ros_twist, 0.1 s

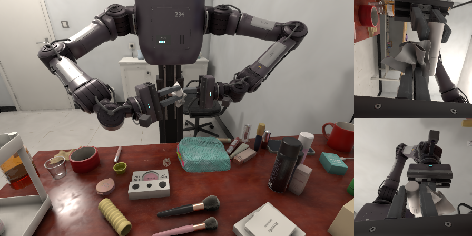R 431 -4 249, -42 89 16, 0 17 -98, 20. L 364 9 226, 0 -100 0, 0 0 100, 3. Base. Camera 960 -52 428, -89 8 -45, 9 100 -1

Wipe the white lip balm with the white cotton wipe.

right_twist: {linear: {x: 0.005, y: 0.001, z: -0.002}, angular: {x: 0.00, y: 0.00, z: 0.00}}
right_gripper: {position: 0.000}
left_twist: {linear: {x: 0.175, y: 0.001, z: 0.004}, angular: {x: 0.00, y: 0.00, z: 0.00}}
left_gripper: {position: 0.006}
cmd_vel: {linear: {x: 0.000, y: 0.000}, angular: {z: 0.00}}
